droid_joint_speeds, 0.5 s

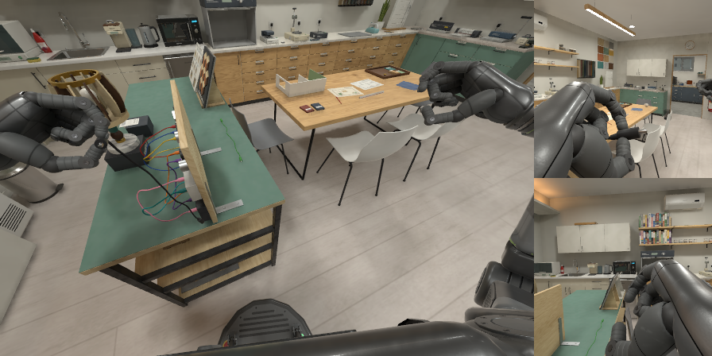R joints 18 50 37 118 101 -69 21, 386 -331 452, 39 79 -48, 79 -1 62, 15, tips 17 26 107, 17 68 108, 6 44 74, -10 40 66, -22 39 60. L joints 7 62 30 134 119 -49 22, 302 195 451, 9 -87 -48, -74 27 -62, 1, tips 16 -35 106, 22 -55 108, 6 -46 62, -10 -44 56, -22 -42 51. Torso joints 373. Base. Head -6 47. Camera 70 -7 605, 68 -7 -73, -10 -100 0

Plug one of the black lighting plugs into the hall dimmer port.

[0.00, 0.00, 0.00, -0.01, 0.00, 0.00, -0.01, 0.84, 0.000, 0.000, 0.000, 0.000, 0.000, 0.000, 0.000, 0.000, 0.000, 0.000, 0.000, 0.000, 0.000, 0.000, 0.000, 0.00, 0.01, -0.01, 0.00, 0.00, 0.01, 0.00, 1.00, 0.000, 0.000, 0.000, 0.000, 0.000, 0.000, 0.000, 0.000, 0.000, 0.000, 0.000, 0.000, 0.000, 0.000, 0.000, 0.000, -0.074, 0.204, -0.034, 0.00, 0.00]
